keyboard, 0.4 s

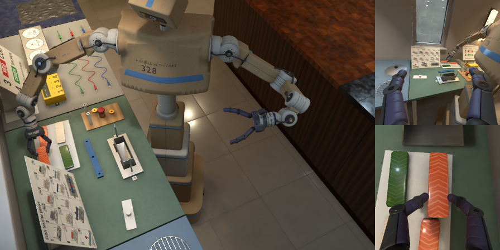R -706 1475 984, 19 88 -43, -92 0 -40, 37, tips 0 -26 145, 0 28 146. L 204 1079 864, -99 14 -10, -13 -19 97, 126, tips 0 75 146, 0 -74 147. Base. Camera 1528, 2 78 62, 100 -3 0

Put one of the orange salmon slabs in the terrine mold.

R> d23 r14 i2 q18 j2 x15
